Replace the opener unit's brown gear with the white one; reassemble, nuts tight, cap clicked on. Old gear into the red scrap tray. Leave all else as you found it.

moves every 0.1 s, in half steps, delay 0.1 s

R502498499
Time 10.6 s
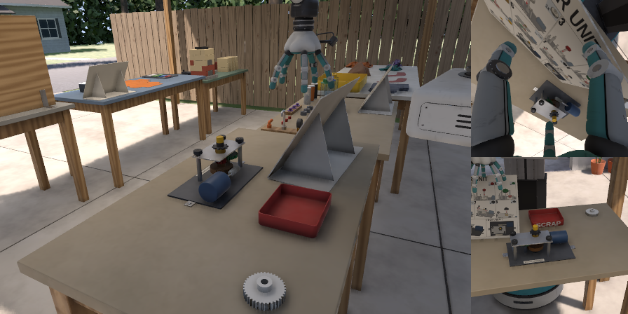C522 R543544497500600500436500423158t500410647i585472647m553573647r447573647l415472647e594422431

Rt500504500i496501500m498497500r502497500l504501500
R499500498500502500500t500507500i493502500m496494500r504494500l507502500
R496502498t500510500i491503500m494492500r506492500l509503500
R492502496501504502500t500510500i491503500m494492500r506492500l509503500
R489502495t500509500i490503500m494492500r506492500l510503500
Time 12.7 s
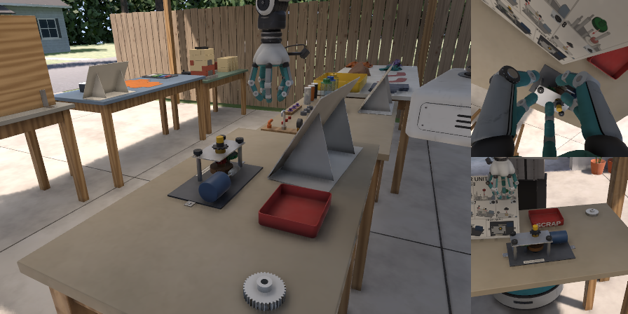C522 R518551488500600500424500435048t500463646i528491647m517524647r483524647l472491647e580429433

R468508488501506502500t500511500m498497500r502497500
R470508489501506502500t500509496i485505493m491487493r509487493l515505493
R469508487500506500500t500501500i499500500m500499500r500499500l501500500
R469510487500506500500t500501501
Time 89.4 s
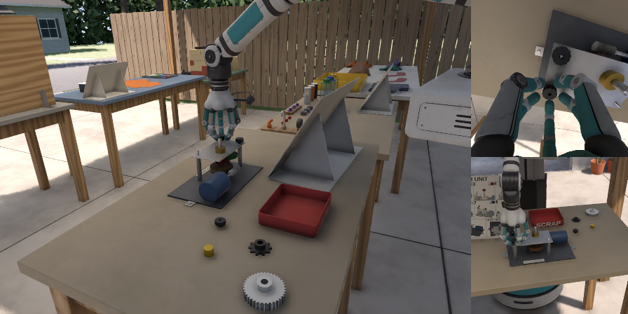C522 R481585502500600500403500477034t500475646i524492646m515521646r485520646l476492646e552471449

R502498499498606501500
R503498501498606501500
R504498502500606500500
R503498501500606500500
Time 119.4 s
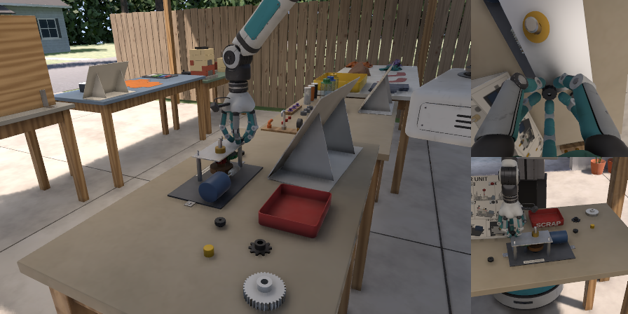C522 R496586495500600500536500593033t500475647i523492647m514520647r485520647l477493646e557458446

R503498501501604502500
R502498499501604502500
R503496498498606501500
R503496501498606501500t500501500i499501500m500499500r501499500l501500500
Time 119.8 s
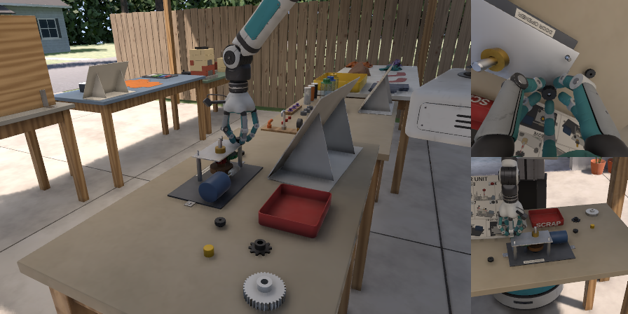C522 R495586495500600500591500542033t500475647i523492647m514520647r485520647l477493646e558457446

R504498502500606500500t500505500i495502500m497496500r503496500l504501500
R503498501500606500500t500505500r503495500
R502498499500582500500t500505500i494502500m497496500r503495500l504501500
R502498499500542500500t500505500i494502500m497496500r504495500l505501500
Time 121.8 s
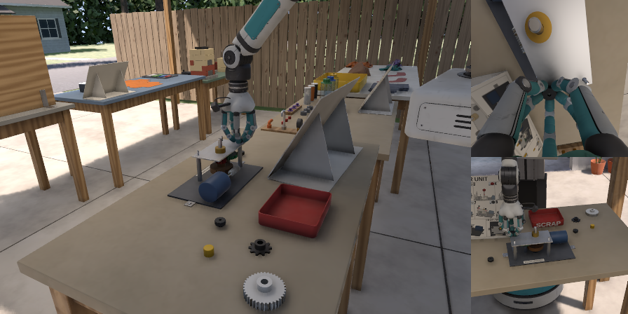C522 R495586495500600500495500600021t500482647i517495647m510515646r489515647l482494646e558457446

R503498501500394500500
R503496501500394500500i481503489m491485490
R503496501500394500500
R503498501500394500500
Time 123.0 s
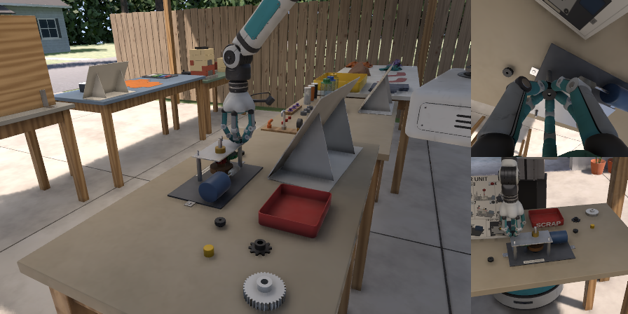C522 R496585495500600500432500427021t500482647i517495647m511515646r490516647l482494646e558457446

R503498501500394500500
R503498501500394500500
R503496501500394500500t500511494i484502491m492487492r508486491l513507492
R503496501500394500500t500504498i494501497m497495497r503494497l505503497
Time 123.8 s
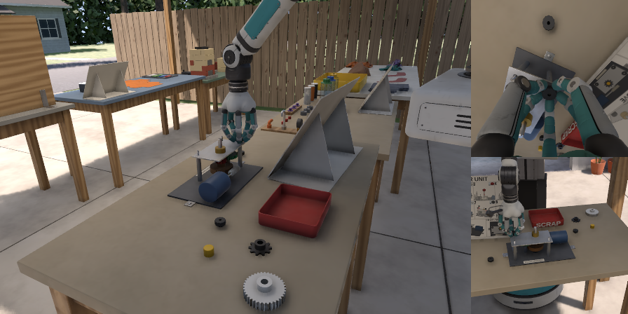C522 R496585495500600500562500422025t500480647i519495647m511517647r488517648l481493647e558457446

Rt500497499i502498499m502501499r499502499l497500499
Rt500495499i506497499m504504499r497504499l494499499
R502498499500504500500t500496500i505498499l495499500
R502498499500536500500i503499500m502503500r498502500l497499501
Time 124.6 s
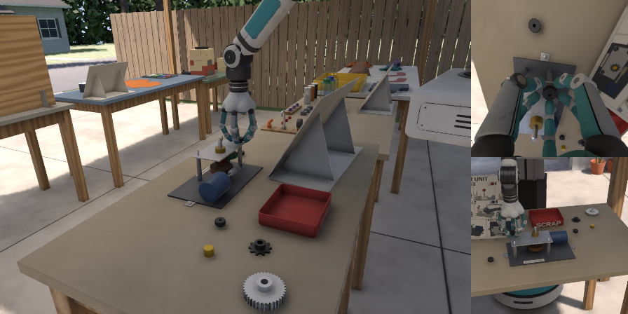C522 R496585495500600500512500401034t500475647i524492646m515520646r485521647l476492647e558457446

R503498501500604500500
R503498501500606500500
R502498499500606500500
R502498499500606500500
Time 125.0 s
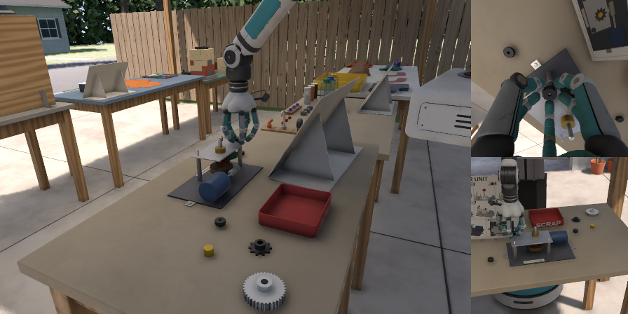C522 R496585495500600500439500421034t500475647i524492646m515520646r485521647l476492646e558457446

R503498501498606501500
R503498501498606501500
R503498501500606500500
R503498501500606500500
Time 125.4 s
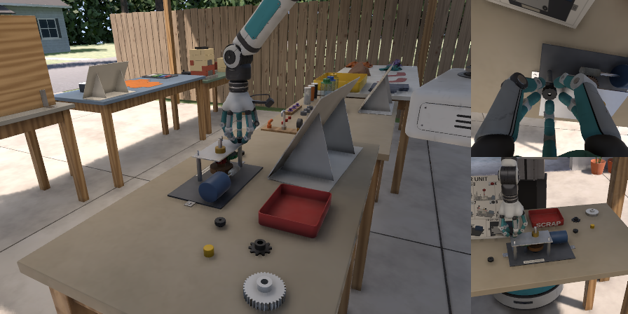C522 R495585495500600500401500487034t500475647i524492646m515520646r485521647l476492646e558457446

R503498501500606500500
R503498501500606500500
R503498501500606500500
R503498501498606501500
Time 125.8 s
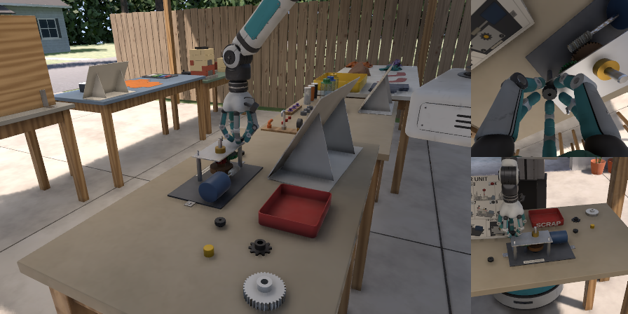C522 R495585495500600500420500561034t500475647i524492646m515520646r485521647l476492646e558457446

R504498499498606501500
R504498499500606500500
R503496501500604500500
R502496499500604500500
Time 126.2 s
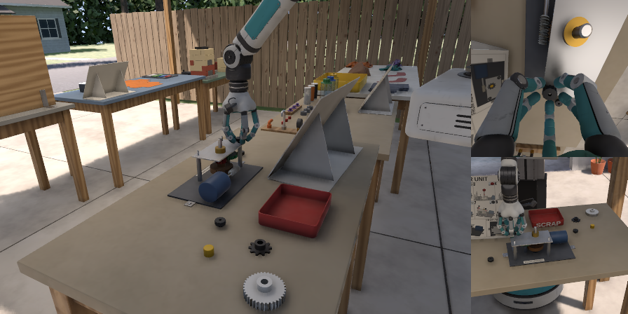C522 R496585495500600500486500599034t500475647i524492646m515520646r485521647l476492646e558457447

R503498501500606500500
R503498501500606500500
R503498501500606500500
R503498501501606502500
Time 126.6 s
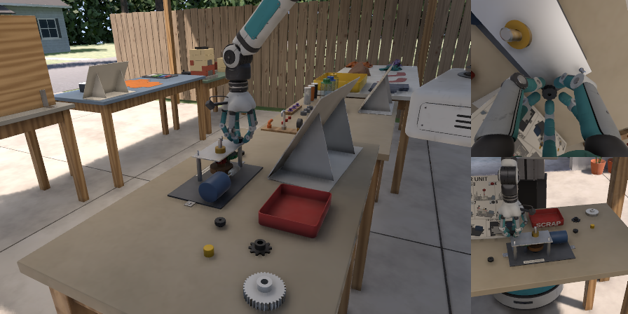C522 R496585495500600500559500580034t500475647i524492646m515520646r485521647l476492646e558457447

R502498499501606502500
R502498499500606500500
R503498501500606500500t500503500i498500500m499499500r501498500l502501500
R503498501500606500500t500505500i495501500m498497500r503496500l504502500
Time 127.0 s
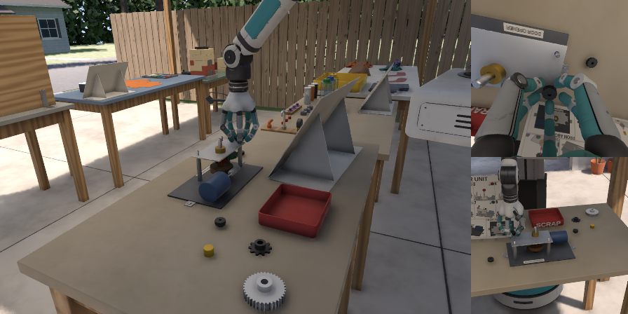C522 R495585495500600500599500515034t500475647i524492646m515520646r485521647l476492646e558457446

R504498499500602500500t500505500r503496500
R504498499500566500500t500505500i495502500m498497500r503496500l504502500
R503498501500526500500t500505500i495502500m498497500r503495500l505501500
Rt500500499i495502500m498497501r503495500l505501500
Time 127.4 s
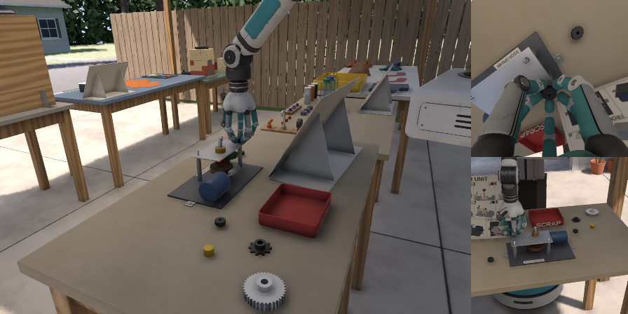C522 R496585495500600500591500458025t500480647i519493647m513517646r488517647l480494647e558457446

Ri500500499m497497500r500499499l500500499
R503498501500494500500t500505498i495502497m498498498r503495497l504501498
R503500501500460500500t500511496i488504494m495493495r507490493l511503494
R503498501500420500500t500515493i482506490m492488491r511484489l518506490
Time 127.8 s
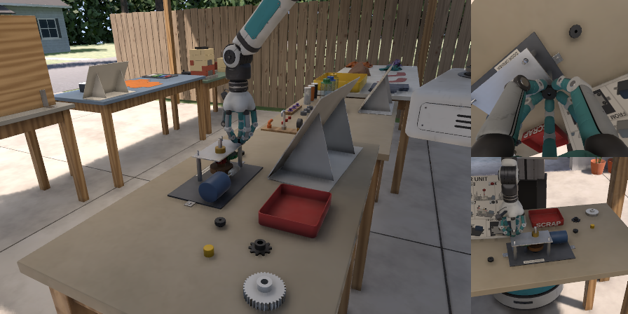C522 R496585495500600500592500462023t500481647i519494647m511516646r488516647l481494647e558457446

R503498501500400500500t500515492i481505489m491485490r513483488l519507489
R504498499500394500500t500514493
R504496499500394500500
R503498501500394500500
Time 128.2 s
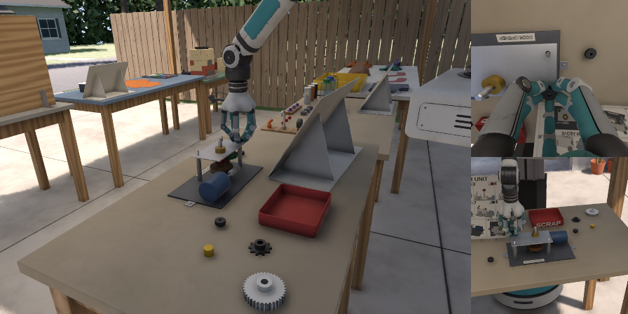C522 R495585495500600500594500533021t500482647i518495646m511515646r489515647l483494646e558457446

R503498501500394500500
R503498501498394501500
R503498501500394500500
R503498501500394500500
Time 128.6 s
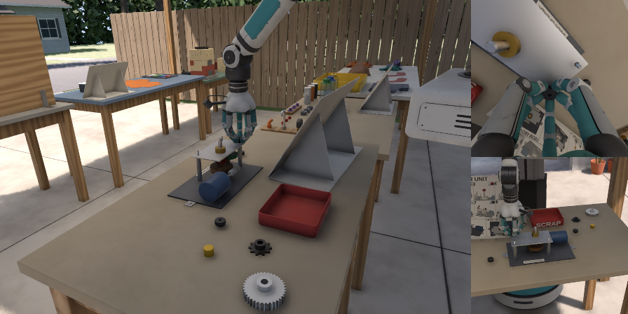C522 R495585495500600500544500590021t500482647i518495646m511515646r489516647l483494646e558457446

R503498501500394500500
R504498502500394500500
R503498501500394500500
R503498501500394500500i481504489r511483489l517508490
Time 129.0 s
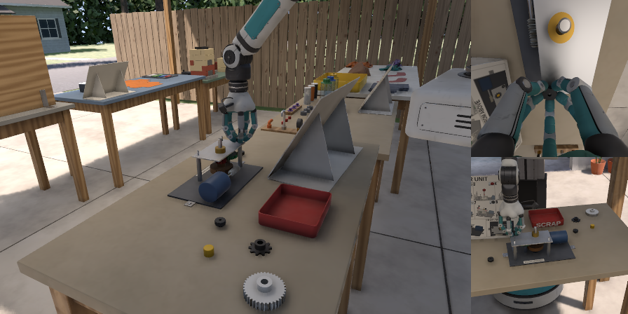C522 R496585495500600500468500595021t500482647i518495646m511515646r490516647l483494646e558457446

R503498501500394500500
R503498501500394500500
R503498501500394500500
R503498501501394502500
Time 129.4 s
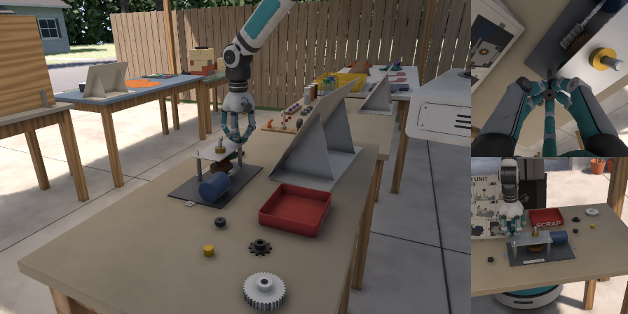C522 R496585495500600500411500545021t500482647i517494646m511515646r489516647l482495646e558457446

R503498501501394502500
R503498501500394500500
R503498501500394500500
R503498501500394500500
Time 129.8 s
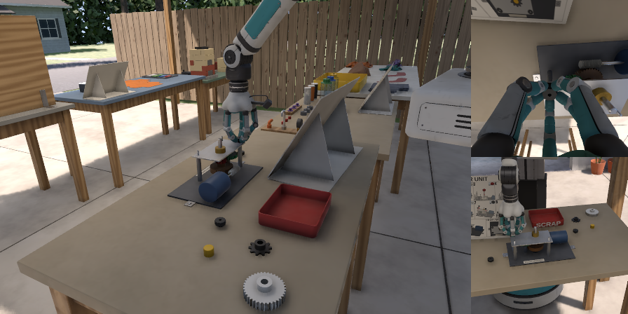C522 R496585495500600500405500470021t500482647i517494646m511515646r489516647l482495646e558457446

R503498501500394500500
R502498499500394500500
R502498499500394500500
R502498499500394500500
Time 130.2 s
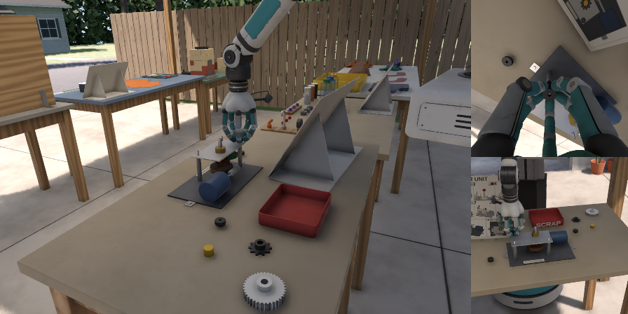C522 R496585495500600500454500411021t500482647i517494646m511515646r489516647l482495646e558457446

R503498501500394500500
R503498501500394500500t500508496i488503494m495491495r506489494l511505494
R503498501500394500500t500501499i498500499m499498499r501498499l502501499
R503498501498400501500t500499500i501500500m500501500r500501500l499500500
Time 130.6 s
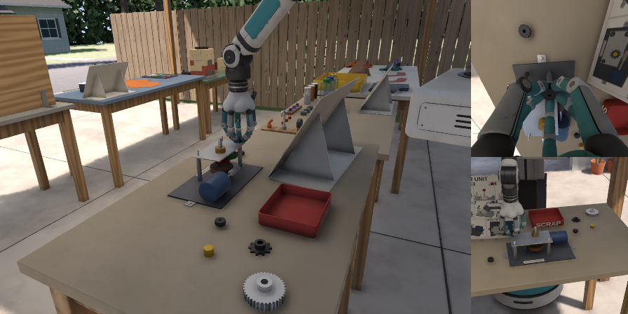C522 R495585495500600500529500404022t500482647i518494647m511516646r489516647l482495646e558457446

R503500501498436501500
Rt500499500m501500500r500501500l499500500
Ri501499500m501500500
R503498498t500496499i504498499m503503499r498503499l496499499
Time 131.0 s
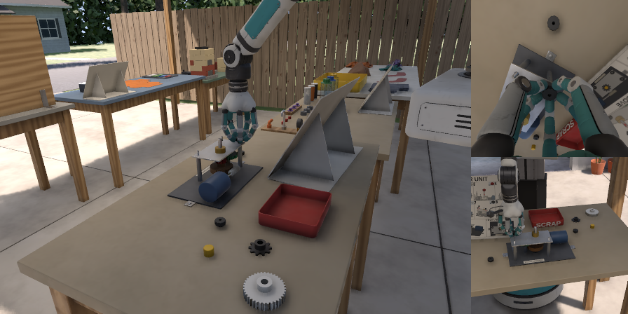C522 R495585495500600500563500422025t500480647i519494647m512517646r488518647l480494647e558457447

Rt500494500i505497500m505505500r497504499l495498500
Rt500496500i504498500m504504501r497503500
R503498501500516500500i502499500m502502501r498501500l498499500
R503498501500556500500m499500501
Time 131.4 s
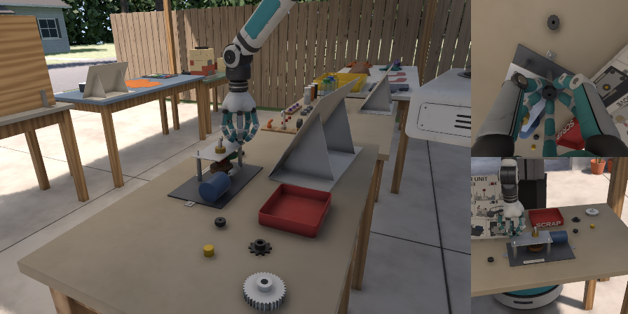C522 R495585495500600500562500421035t500475647i524492647m516521646r486521647l476492647e558457446

R503498501500590500500m499499500
R503498501500604500500
R503498501500606500500
R503498501500606500500
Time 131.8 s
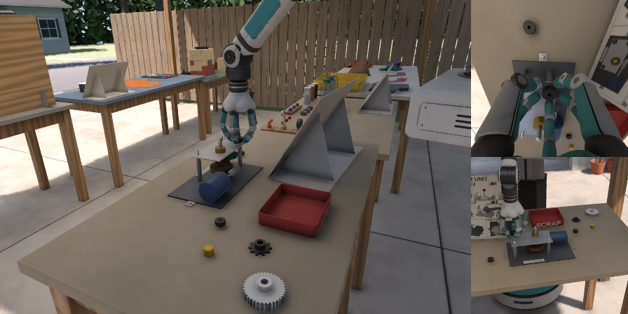C522 R495585495500600500502500400035t500475647i524492646m515521647r485520647l476492646e558457447

R503498501500606500500
R503498501500606500500
R503498501500604500500
R502498499500604500500
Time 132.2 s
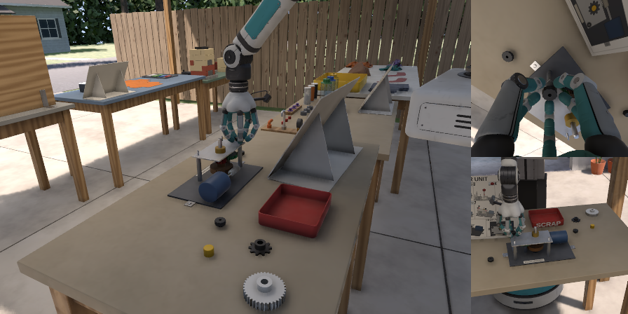C522 R496585495500600500431500428034t500475647i524492646m515521647r485520647l476492646e558457446

R502498499500606500500
R503498501500606500500
R503498501500606500500
R503498501500606500500
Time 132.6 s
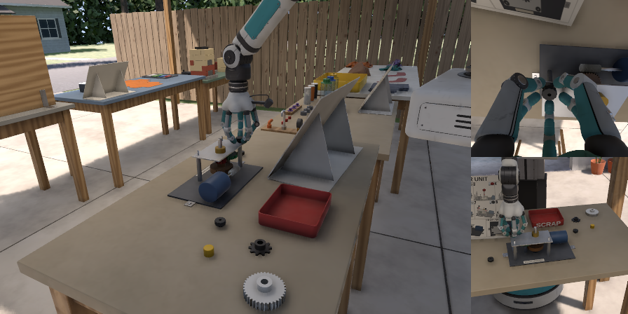C522 R495585495500600500400500496034t500475647i524492646m515521647r485520647l476492646e558457446

R503498501500606500500
R504498499498606501500
R504498499498606501500
R503498501500606500500
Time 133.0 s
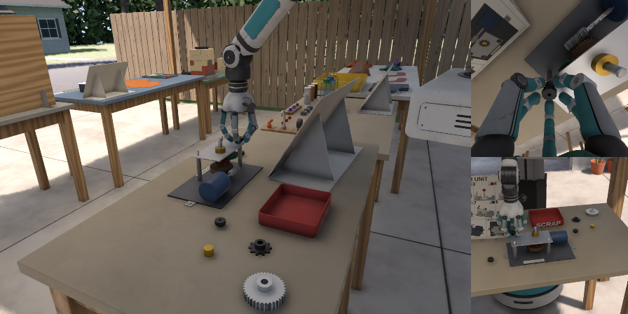C522 R496585495500600500427500568034t500475647i524492646m515521647r485520647l476492646e558457447

R503498501500606500500
R502498499500606500500
R503496501500606500500
R503498501500606500500
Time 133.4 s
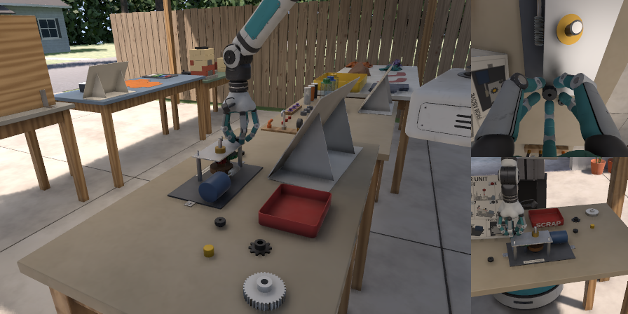C522 R495585495500600500496500600034t500475647i524492646m515521647r485520647l476492646e558457446

R503498501501606502500
R503498501501606502500
R503498501500606500500
R503498501500606500500
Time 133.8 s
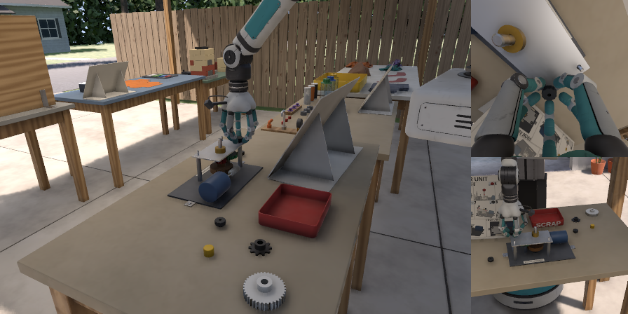C522 R495585495500600500567500574034t500475647i524492646m515521647r485520647l476492646e558457446

R503498501500606500500
R503498498500606500500t500502499
R503498498500606500500t500505499i497501500m497497500r503497500l503501500
R503498501500604500500t500505500i496502500m497496500r503496500l504501500
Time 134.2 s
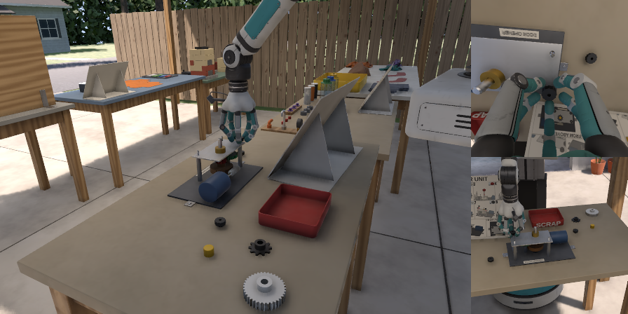C522 R496585495500600500600500505034t500476647i524492646m515521647r485520647l476492646e558457446

R503498501500586500500t500504500m497496500r503496500
R503498501500546500500t500504500i496502500m497496500r503496500l504501500
Rt500501500i496501500m497496500r503496500l504502500
Rt500499500i496501500m497495500r500499500l504502500
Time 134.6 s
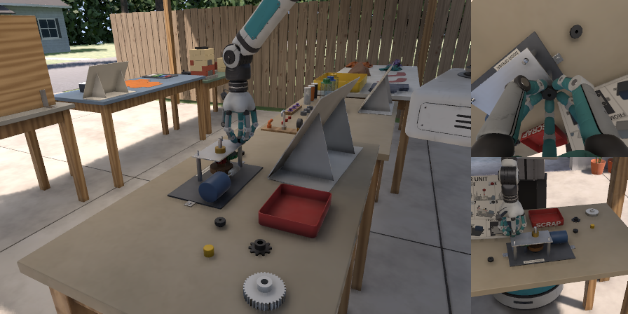C522 R495585495500600500590500457024t500480647i520494647m512516647r488517647l480493646e558457446

Rt500502500i499500500m499498499r501498499l501500500
R503498501501480502500t500507497i493502496m495493495r505492495l507502496
R503498501501440502500t500512494i486505492m491488491r510487491l514505492
R503498501500408500500t500514492i482506489m489484488r512484488l518507489
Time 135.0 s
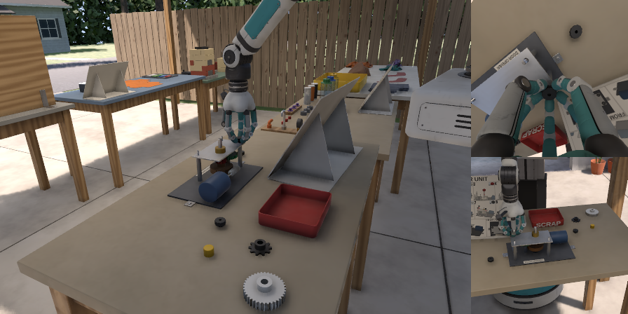C522 R496585495500600500595500468022t500481647i518494647m510515647r489515647l482493647e558457446

R503498501500396500500i483505490l517507490
R503496501500394500500m490484490r511485490
R503496501500394500500l516507490
R503496501500394500500m491485490
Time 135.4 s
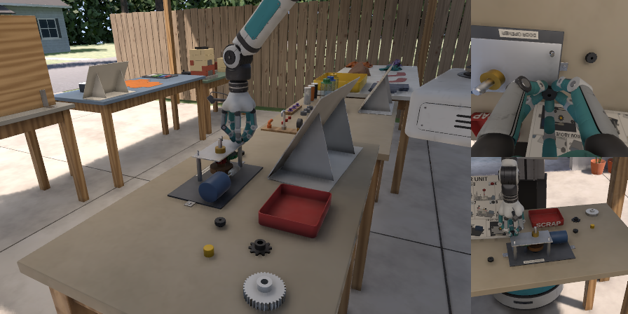C522 R495585495500600500591500542021t500482646i518495646m510515646r489515646l482493646e558457446

R503496501500394500500
R503498501500394500500
R503498501500394500500
R503496501500394500500
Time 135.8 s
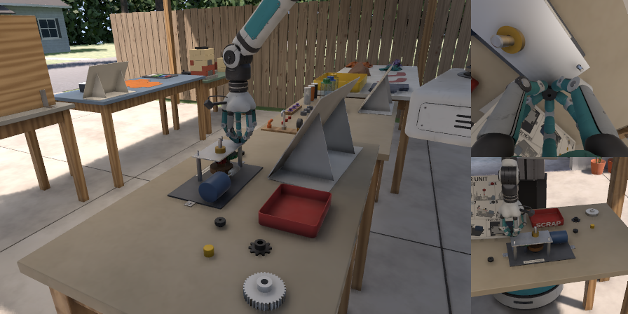C522 R495585495500600500535500593021t500482646i518495646m510515646r489515646l482493646e558457446

R503496501500394500500
R503498501500394500500i483503490m491484490l516508490
R503498501500394500500
R503498501500394500500
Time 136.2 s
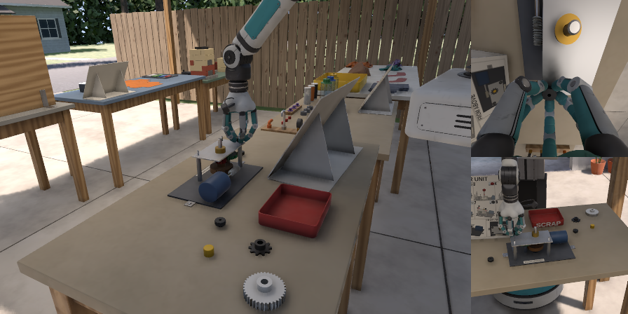C522 R495585495500600500460500591021t500482646i518494646m510515646r489515646l482494646e558457446

R503498501500394500500
R503498501500394500500
R503498501500394500500
R503498501500394500500
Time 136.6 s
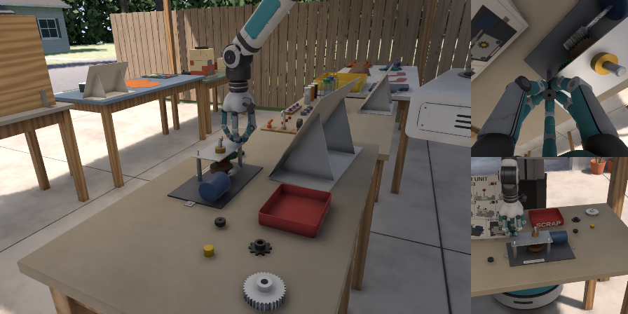C522 R495585495500600500407500537021t500482646i518494646m511515646r490515646l482494646e558457446

R503498501500394500500
R503498501500392500500
R503498501500392500500
R503498501500394500500
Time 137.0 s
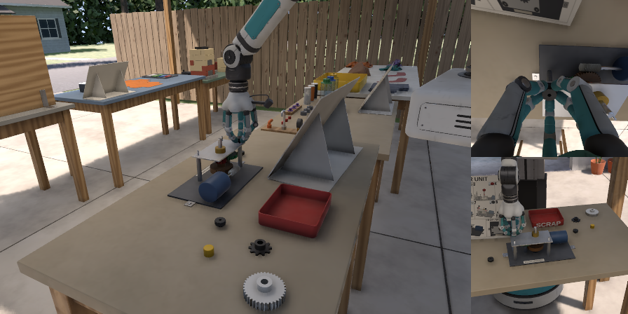C522 R495585495500600500408500460021t500482646i518494646m511515646r490515646l482494646e558457447

R503498501500394500500
R503498501501394502500
R503498501501394502500
R503498501500394500500
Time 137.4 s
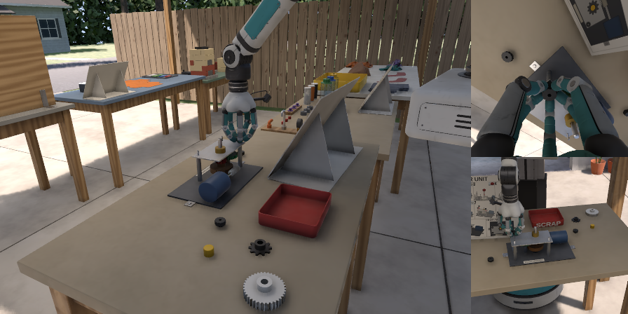C522 R495585495500600500463500407021t500482646i518494646m511515646r490515646l482494646e558457446

R503498501500394500500
R503498501500394500500i484505490r509484490
R503498501500394500500
R503496501501418502500
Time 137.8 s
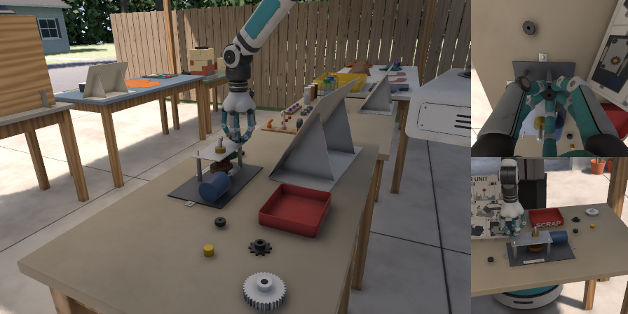C522 R495585495500600500539500408021t500482646i518494646m511514646r490515646l482494646e558458447

R503490501501460502500
R503488501
R503492501500498500500
hold
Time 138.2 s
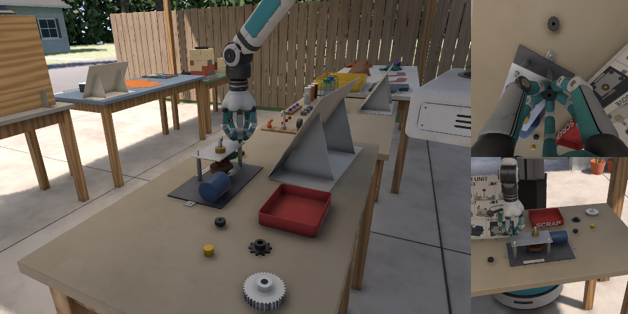C522 R495584495500600500563500422021t500482646i518494646m511514646r490515646l482494646e558456446

hold
R503484501
R504470499500504500500
R509466506500522500500i484505491m489485490r508484491l516506490
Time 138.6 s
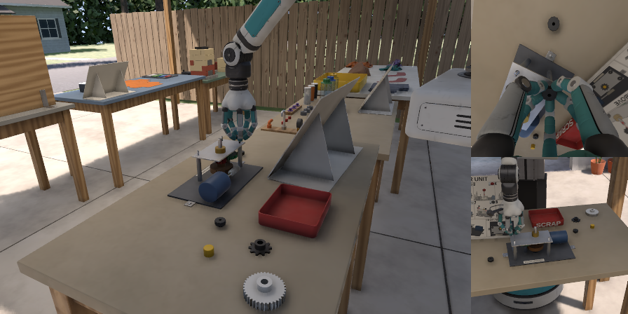C522 R495582495500600500563500422021t500482646i518494646m511514646r490515646l482494646e559455445

R516474513500544500500
R526488524500566500500
R534504532500580500500
R544518543498592501500
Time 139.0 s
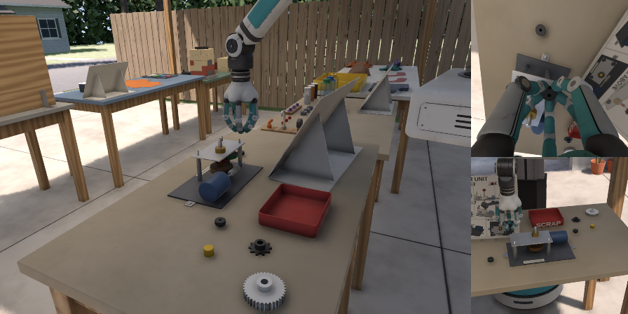C522 R499578498500600500530500405021t500482646i518495646m510515646r489515647l482494646e562453447

R549528547498598501500
R550540548500600500500
R544550543502602499500
R534560532500598500500
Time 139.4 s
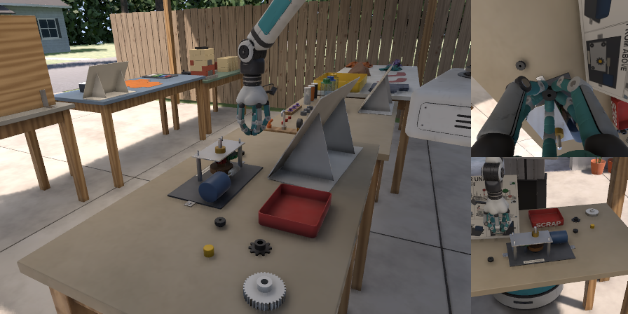C522 R509586508500600500460500408021t500482646i518495646m510515646r489515647l482494646e564458454

R526562524500592500500
R517560515500582500500
R510554508502568499500
R506550501502542499500i484503491m491484489r510485490l516507490
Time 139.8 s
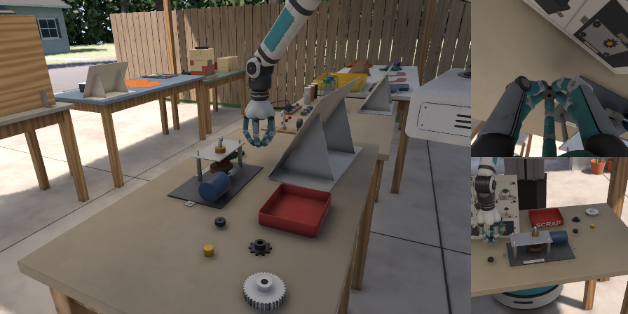C522 R513599513500600499413500451021t500482646i518495646m510515646r489515647l482494646e563467459

R502546499501518502500
R502536499501506502500
R502522499t500510495i488503494m493488493r507488493l512506493
R502510499t500503498i496501498m497496498r502496498l504502498
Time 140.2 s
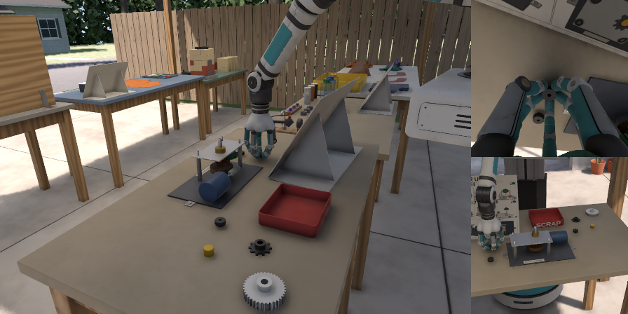C522 R514608513500600500407500464021t500482646i518494646m511515646r490515646l482494646e562472461

Rt500499500i500501500m500501500r499500500l500499500
Ri501500500r499501500l499500500
Rm500501500l499500500
Rt500499500i501500500r499501500
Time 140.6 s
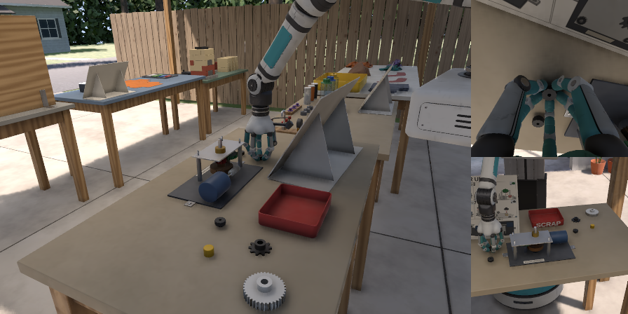C522 R513609513500600500407500464025t500480647i520494646m511517647r488517647l480493646e562472461

Rt500497500i502499500m502502500r498502500l497499500
Rt500495500i505498500m504505500r496505500l495499500
Rr497504500l495499500
Ri503499500m502503500r498502500l497500500
hold
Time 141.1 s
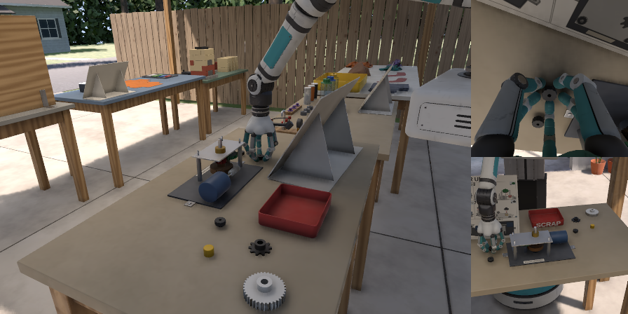C522 R513609513500600500407500463035t500475647i524492646m515521647r485521647l476492646e562473461

hold
R502484499t500498500i501500500m501501500r499501500l499499500
R500466500t500496500i504499500m503503500r498503500l496498500
R499442498
R498426494m502502500
